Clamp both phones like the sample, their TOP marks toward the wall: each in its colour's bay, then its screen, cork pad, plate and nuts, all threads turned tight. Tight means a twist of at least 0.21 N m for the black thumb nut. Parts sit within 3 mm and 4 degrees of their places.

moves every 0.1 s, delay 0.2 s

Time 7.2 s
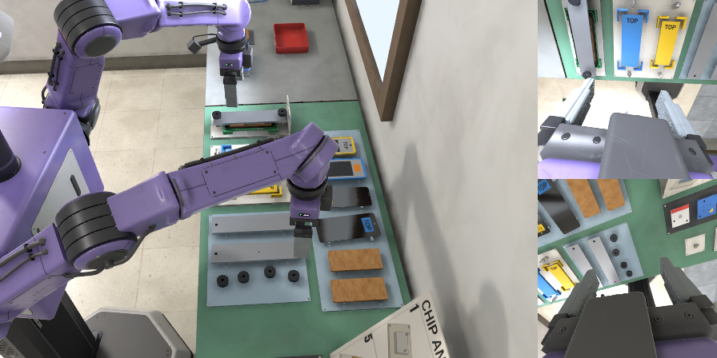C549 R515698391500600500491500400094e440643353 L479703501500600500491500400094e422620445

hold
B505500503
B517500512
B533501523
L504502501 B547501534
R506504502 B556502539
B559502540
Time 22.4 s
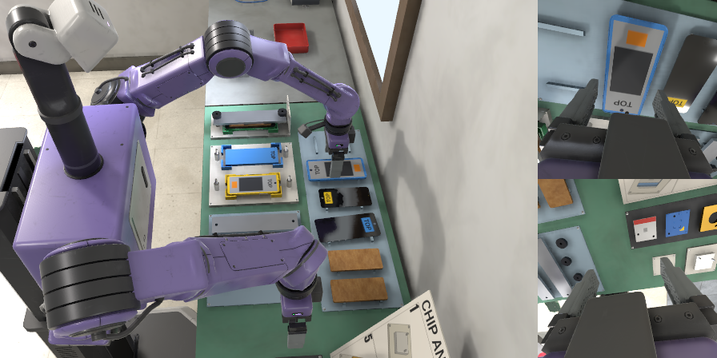C549 R510721358500600500507500400094e452620319 L543754486500600500506500400084e481649465

L504512500
hold
hold
L499500500500500500485
hold
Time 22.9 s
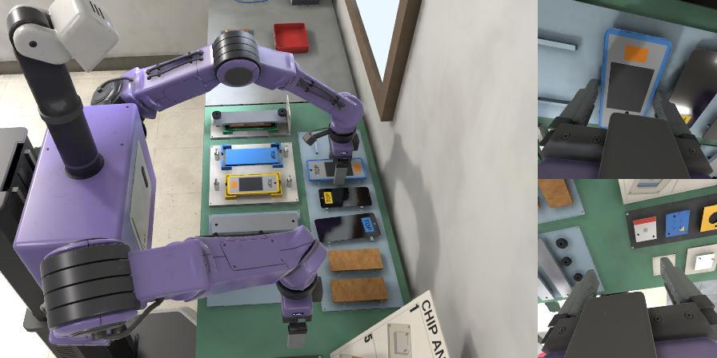C549 R510721358500600500507500400094e452620319 L546760486500600500506500400084e483653466

hold
hold
L500501500500500500491
L500501500500500500490
L500501500500500500490
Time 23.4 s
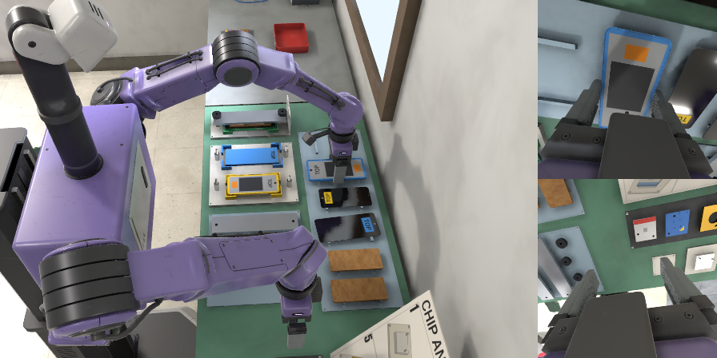C549 R510721358500600500507500400094e452620319 L546760486500600500506500400075e483653466

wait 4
L500492500
L500481500
L500460500500499500500
L496447501500495500500
L484448504500481500500
L471460507500464500500e477467483
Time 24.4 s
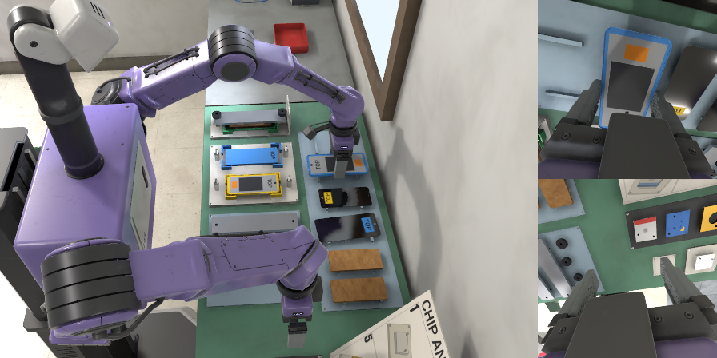C549 R510721358500600500507500400094e452620319 L546750486500600500507500400075e480647465

L464478508500451500500
L464490508500444501500
L466497508500442501500e486486489
L468499508500442501500e486485498
L468499508500442500500e485485500
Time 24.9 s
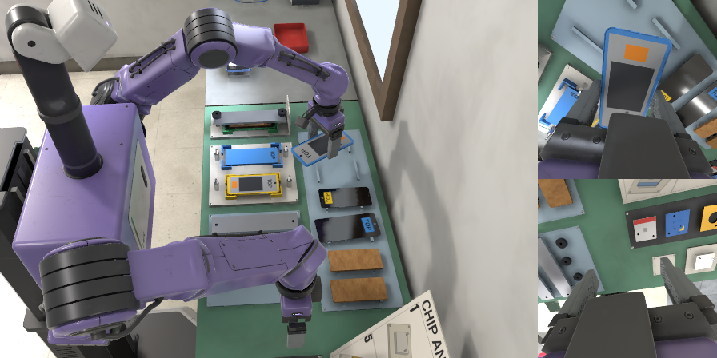C549 R510721358500600500507500400094e452620319 L532740489500600500568500427075e471636458

L467500507500442500500e486486499
L467499508500442500500e486487498
L467499507500442500500e486488497
L467499507500442500500e486488499
L467500507500442500500e487490495
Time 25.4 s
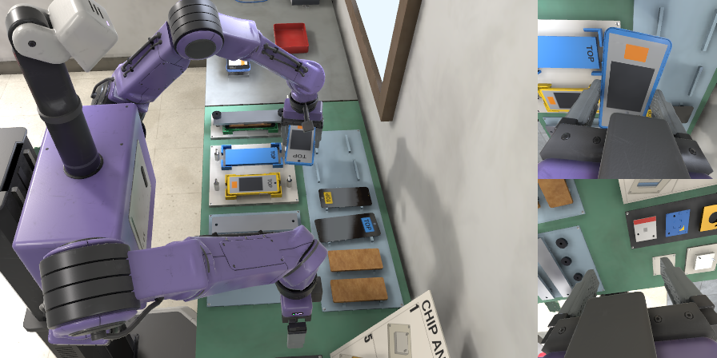C549 R510721358500600500507500400094e452620319 L518739493500600500600500506075e465630457

L467500508500442500500e487490498
L467500508500442500500e489493494
L468499507500442500500e488492497
L467499507500442500500e489493494
L462503508500444501500
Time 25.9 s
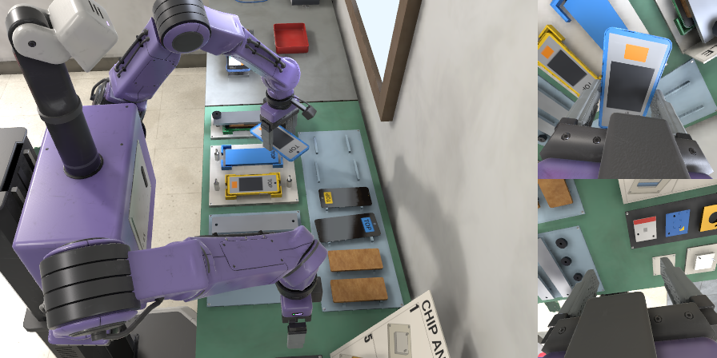C549 R510721358500600500507500400094e452620319 L504740496500600500559500581075e459625456

L458510509500448501500
L464526508500463501500
L475541506500480500500
L488543503
L495534502
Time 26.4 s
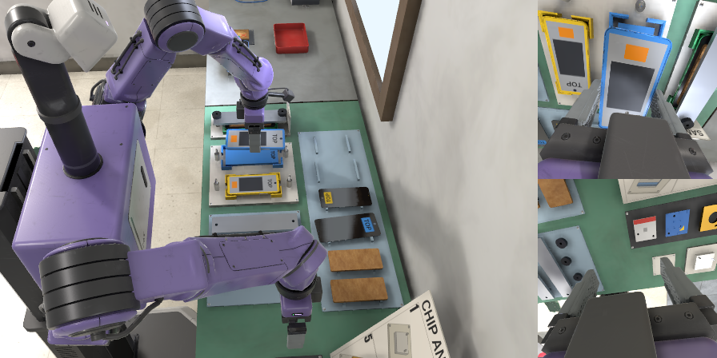C549 R510721358500600500507500400094e452620319 L489747499500600500495500600075e460625457

L500518501501500500500
hold
hold
L499499499
hold
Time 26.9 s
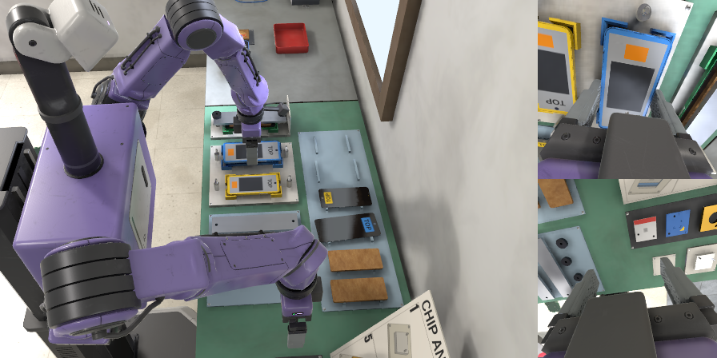C549 R510721358500600500507500400094e452620319 L488756499500600500494500600075e465629463

hold
L500503500
L500506500
L500508500
L500507500
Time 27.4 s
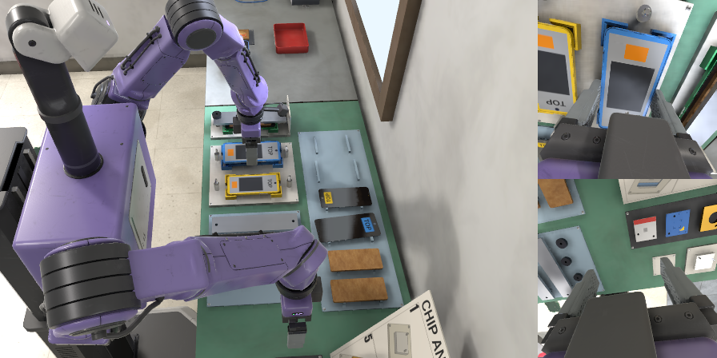C549 R510721358500600500507500400094e452620319 L487757499500600500494500600075e465629463

L500504500
hold
hold
L500501500500500500510
L500501500500500500507
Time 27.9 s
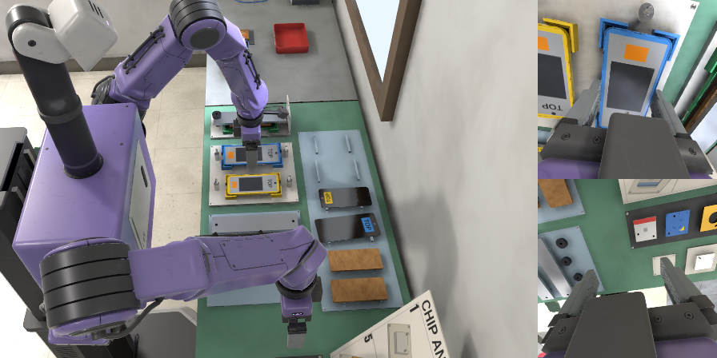C549 R510721358500600500507500400094e452620319 L487759499500600500494500600075e467630465

hold
hold
L500498500
L500491500
L501482499500501500500
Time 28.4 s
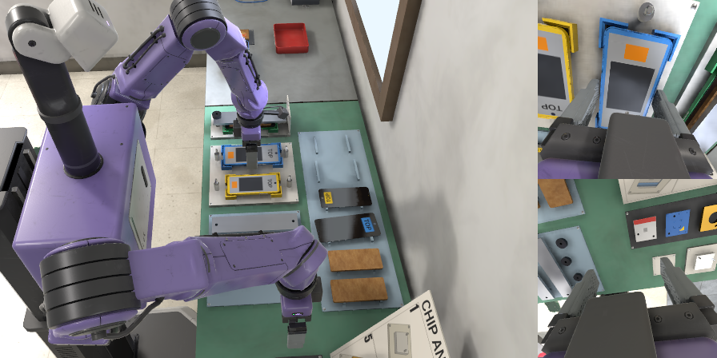C549 R510721358500600500507500400094e452620319 L487759499500600500494500600082e467630465

L507468495500504500500
L514460490500510500500
L526465483500525500500
L534479478500542500500
L537493477499554501500
